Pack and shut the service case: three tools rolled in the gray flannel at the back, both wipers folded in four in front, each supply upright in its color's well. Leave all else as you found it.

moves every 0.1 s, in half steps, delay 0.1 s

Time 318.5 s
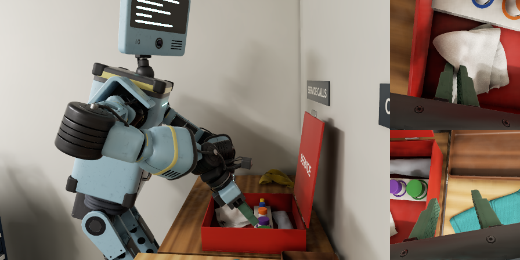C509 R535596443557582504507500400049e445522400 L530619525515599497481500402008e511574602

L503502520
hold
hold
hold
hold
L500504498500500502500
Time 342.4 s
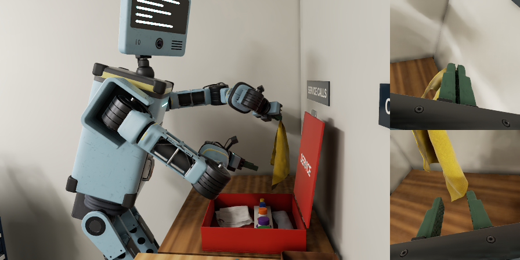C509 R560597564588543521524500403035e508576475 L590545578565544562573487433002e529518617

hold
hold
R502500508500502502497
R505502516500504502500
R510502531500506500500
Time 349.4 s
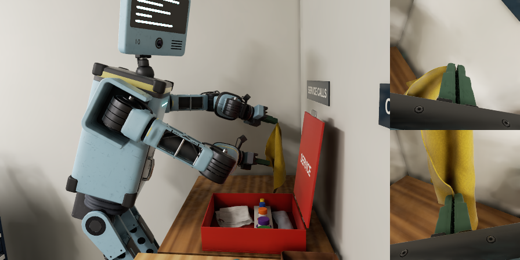C509 R577596572593531521530471409002e514568486 L587549578589534530542460419002e524528638

Le490572491
Re504492498 Le489572485
Le485572481
L500498500e483570477
Le481568475
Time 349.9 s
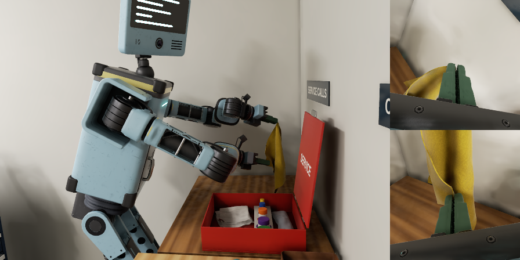C509 R577595572593530521530471409002e515567485 L587548579589535530543460419002e521548636

Le480566469
Le478564465
Le476562461
Le478552463
hold
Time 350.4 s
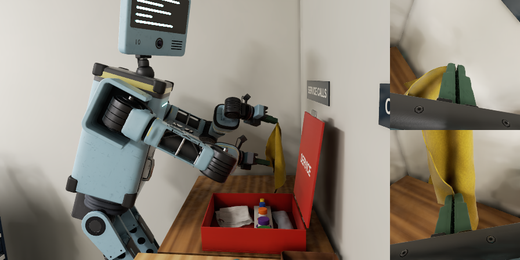C509 R577596572593531521530471409002e515567486 L587549579589535530543460419002e515565627

hold
hold
hold
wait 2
R496496496496498502500 L498502506498496500500
R493490490488498501500 L495502514492492502500
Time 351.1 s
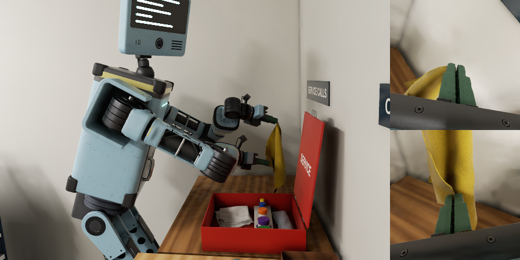C509 R577596572593531521530470409002e515567486 L587548579589534530543460419002e514569625

R489482481480496501500 L491504526484488505500
R483476475474496503500 L488504535475484509500
R482472471468494502500 L486506539473482509500
R480470471466494502500 L484506539471482508500
R478470471466494504500e519458483 L482508537471484508500
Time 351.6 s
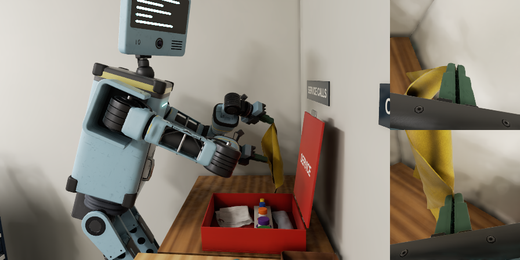C509 R573589566591537518535452420002e518562481 L584550587582545534555449434002e512571625

R476470471466494506500 L478510533472486506500
R471468472467492510500 L473516525474490507500
R469468474467492512500 L467520518474496507500
R467464476467492512500 L465518514474500505500
R465466476467492514500 L463520514474500503500
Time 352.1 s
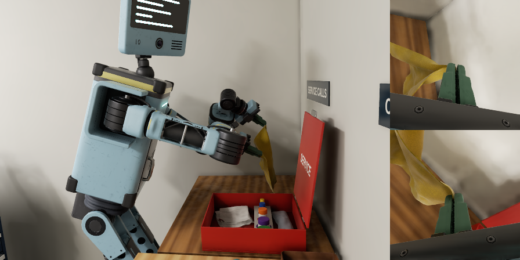C509 R566581559587549511545434440002e522551476 L576554594577559527564438454002e508577625

R465466476467492514500 L463522514474500503500e467528512
R467466474467492514500 L465522512476502505500
R467466474467492514500e512452503 L465520512476502505500
R467466474467492514500e510452505 L465520512474500505500
R467466476469492512500e508456506 L465518510474500505500
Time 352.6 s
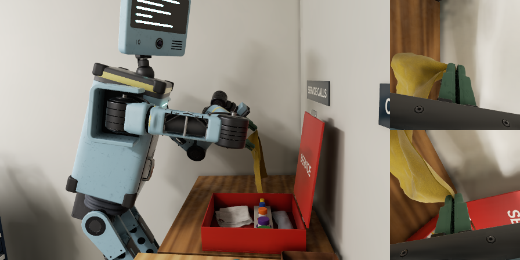C509 R556571552578562501559426466002e525539476 L567559597575565511565431469002e499585628

R469468478471494512500e508450508 L467516510476500503500
R477478483477496511500e506452506 L476514507484500503500
R487484489486496505500e504462504 L486508505490500501500
R494494494494498504500e502480502 L494504502
R498500498498500502500 L498504500
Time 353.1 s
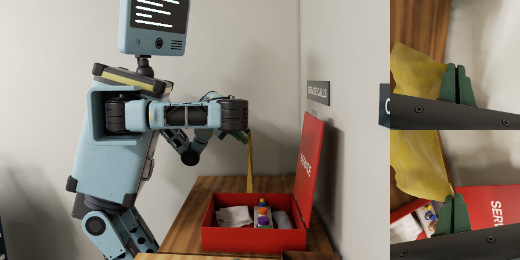C509 R550564548573568492566427484002e527527477 L560563600573568500567428481002e490591627

L500498500500500500500
hold
hold
hold
hold
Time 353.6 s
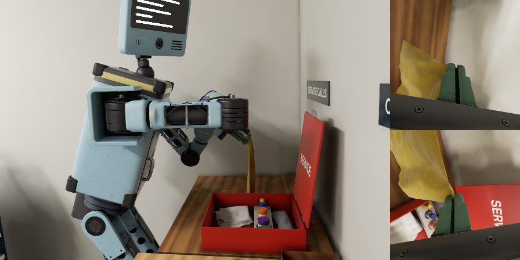C509 R550564548573568492567427484002e527527477 L560563599573568499567428481002e490592627

hold
hold
hold
hold
hold
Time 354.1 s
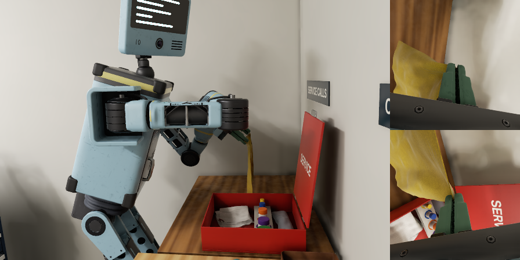C509 R550564548573568492567427484002e527527477 L560563599573568499567428481002e490592627

hold
hold
hold
hold
hold
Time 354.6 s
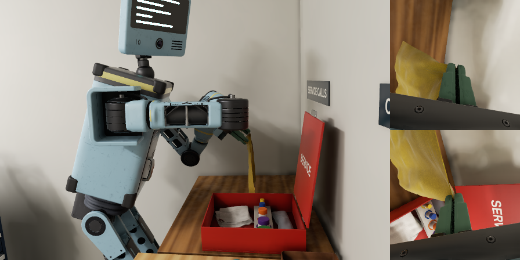C509 R550564548573568492567427484002e527527477 L560563599573568499567428481002e490592627

hold
hold
hold
hold
hold
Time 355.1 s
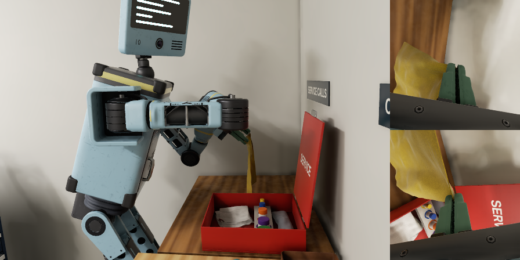C509 R550564548573568492567427484002e527527477 L560563599573568499567428481002e490592627

hold
hold
hold
hold
hold
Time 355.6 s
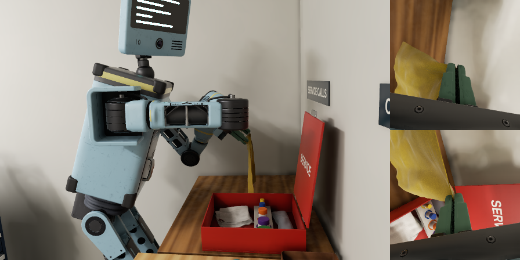C509 R550564548573568492567427484002e527527477 L560563599573568499567428481002e490592627

hold
hold
hold
hold
hold
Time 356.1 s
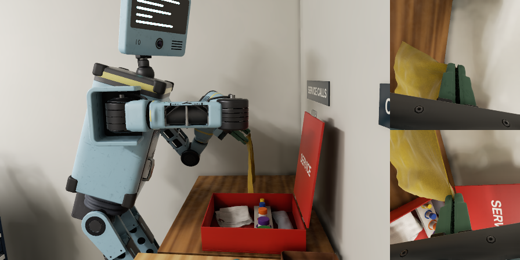C509 R550564548573568492567427484002e527527477 L560563599573568499567428481002e490592627

L500500500498500500500
R502500500e500492498 L502500500496496500500
R504500500e500482498 L504500500492492500500
R508500498e500478496 L508500498486488499500
R510500497e500482496 L510500499482482497500
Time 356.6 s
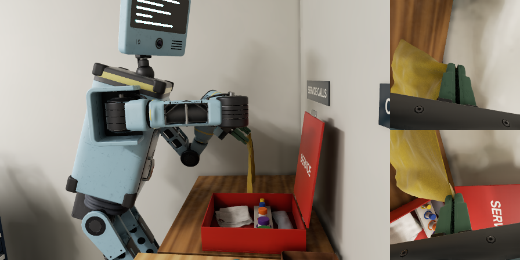C509 R551564548573568492566427484002e527525477 L561563600574568499567427487002e490592626

R510498497e500488496 L512500499478478497500
R510498499 L512500501476476497500
R512498499 L512498501476476497500
R512498499 L512498501476476497500
R512498497500500498500 L514498501476478497500
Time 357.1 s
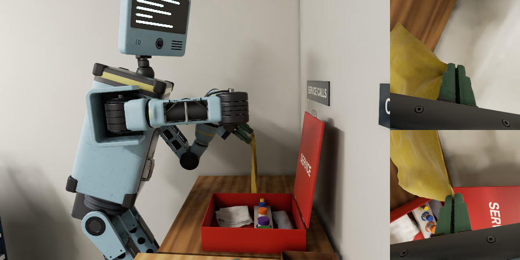C509 R554564547573568492566427484002e527522476 L564563599575566500565426516002e489594619

R512498497 L514500499476478495500
R512498499 L512500499476476497500
R512498499 L512500501476476497500
R512498497 L512498501476476497500
R512498497 L512500501476476497500e495500474
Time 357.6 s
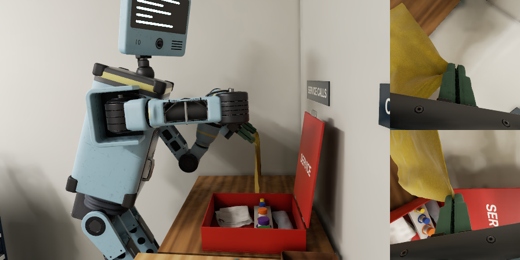C509 R557564547573568492566427484002e527522475 L567563599577563502556431546002e488595610

R512498499 L512498501476476497500
R512498499500500498500 L512498501476476497500
R512500499 L512500501478478497500
R510498497 L512498501480480495500
R506498498 L508500500484484497500
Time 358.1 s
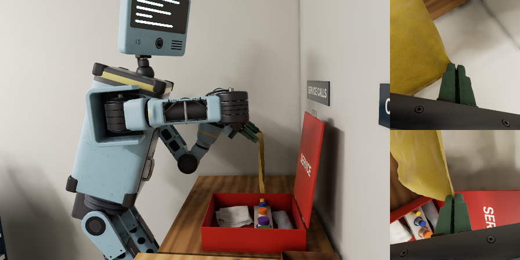C509 R560563546574567492565426483002e527522474 L571562599578562505541442570002e488595601

R504500500 L506500500490490499500
R502500500 L502500500496494500500
hold
L500500500
hold
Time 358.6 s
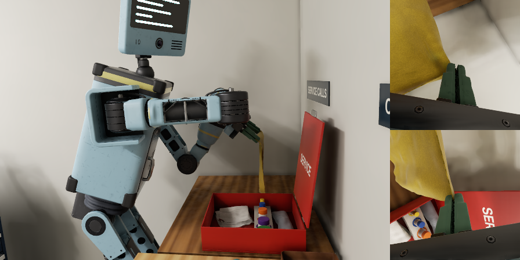C509 R561563546574567492565426484002e527521474 L572562599579562506535447577002e487594598

hold
hold
hold
hold
hold
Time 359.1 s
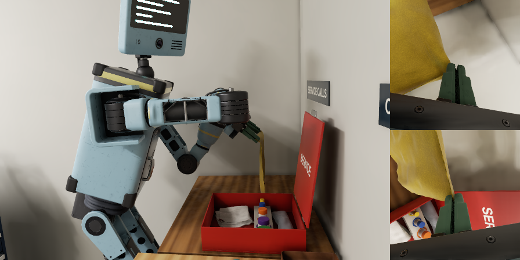C509 R561563546574567492565426484002e527521474 L572562599579562506536447577002e487594598

hold
hold
hold
hold
hold
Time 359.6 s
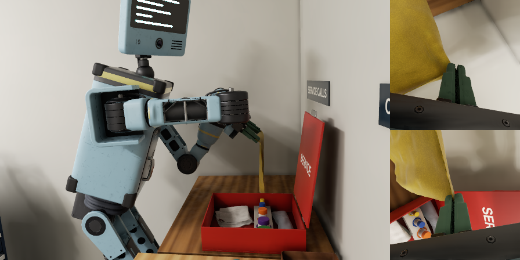C509 R561563546574567492565426484002e527521474 L572562599579562506536447577002e487594598

hold
hold
hold
hold
hold
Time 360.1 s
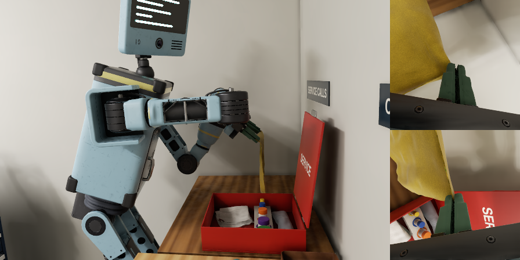C509 R561563546574567492565426484002e527521474 L572562599579562506536447577002e487594598

hold
hold
hold
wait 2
R496502500 L496502502
R488506501500500502500 L488504503500500502500
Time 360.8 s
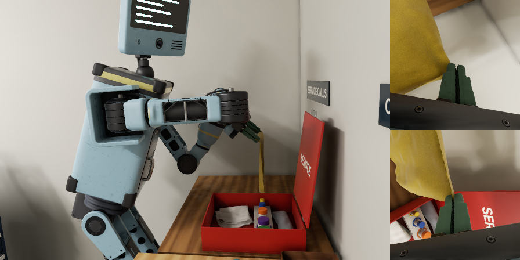C509 R561563546574567492565426484002e527521474 L572562599579562506536447577002e487594598

R478510505500500506500 L480508505500502506500
R472512506500500508500 L472512506502502508500
R468514506500500508500 L467514508502502508500e489508511
R466516506500500508500 L465514508502502508500
R464516506500500508500e501504510 L465514508501502510500
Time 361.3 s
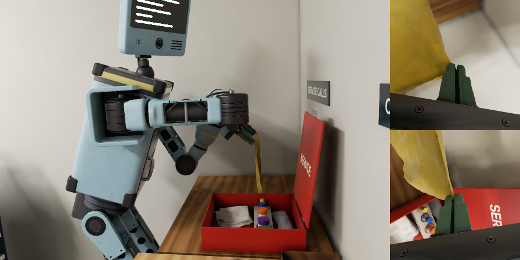C509 R555566547571570492569429484002e527523475 L566565601576565505539448576002e485596599

R466516506500500508500e501490512 L465514508501502510500
R466516506499500510500e501478512 L465514508503502510500
R468514504500500508500e499472512 L468514506501500510500
R476510503500500506500e499476510 L476510505502500506500
R486508501e500482508 L486506503502500504500
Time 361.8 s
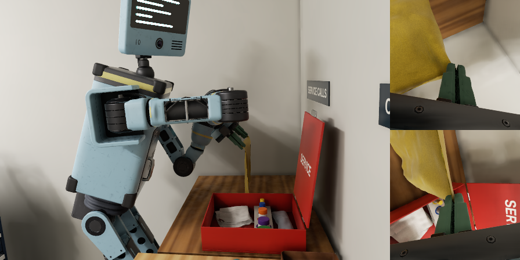C509 R546570549565575492574434484002e527520479 L556568602570572505545451574002e482598600

R492506502500500504500e500492504
R498500500
L500500500
hold
hold
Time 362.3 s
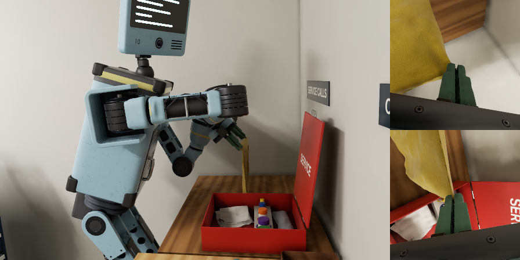C509 R544571549564577492575436484002e527518480 L555569603568573506546451574002e481598600

hold
hold
hold
hold
hold
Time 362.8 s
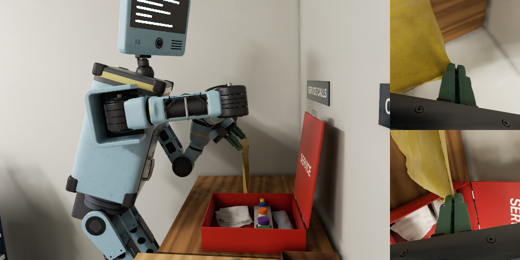C509 R544571549564577492575436484002e527518480 L555569603568573506546451574002e481598600

hold
hold
hold
hold
hold
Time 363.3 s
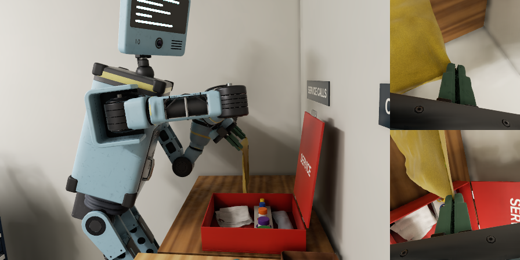C509 R544571549564577492575436484002e527518480 L555569603568573506546451574002e481598600

hold
hold
hold
R504504500 L504506500
R508510498 L508512500
R514518497 L516520499
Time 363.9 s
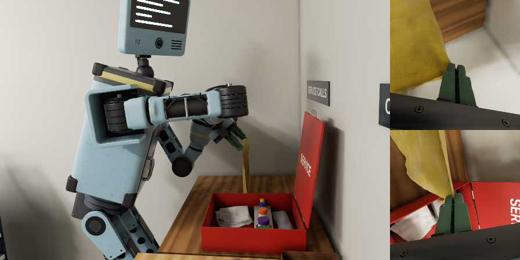C509 R545571549564577492575436484002e527518480 L555570603568573506546451574002e481598600

R522524495 L522524495
R528530494 L528530494
R532534494 L532534494
R536536494 L536536494
R538536492 L538536494
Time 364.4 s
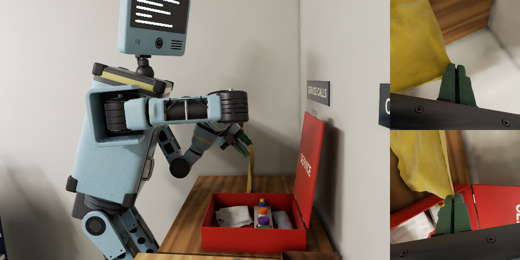C509 R552579548564577492575436484002e527522478 L562578601568573506546451574002e478599600

R538536492 L538536494e500502506
R538536492 L538536492
R536536492 L538536494
R536536494e498512496 L536536492500500500500
R536538494500500502500e498512498 L536538494500500502500
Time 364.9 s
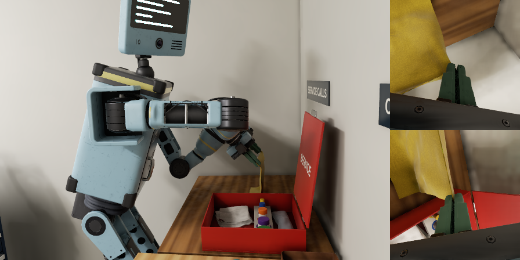C509 R562589546564577492575436484002e527528476 L573587599568573506546451574002e478599600

R536536494e498516498 L536538494
R536538494502500502500e498520498 L536540494500500502500
R536538494502500502500 L534538494500500502500
R535536492500500504500 L534536494500500502500
R530534494 L532534494500500502500
